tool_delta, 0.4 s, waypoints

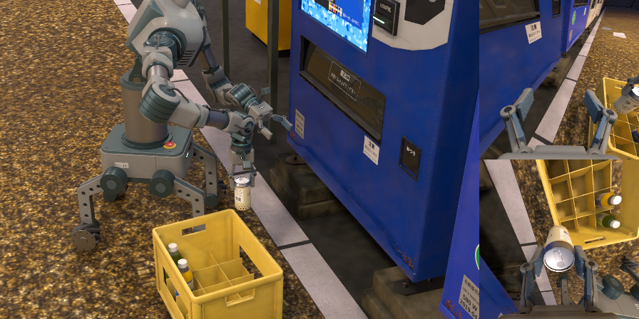R -2 1118 1860, 1 100 1, -98 1 -21, 52. L 132 1037 2069, 63 35 -70, -74 0 -67, 87. Base. Camera 1561, 0 48 87, 100 1 0

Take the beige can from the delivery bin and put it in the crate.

R547615555500501535492 L500500500500500500500 B500500500
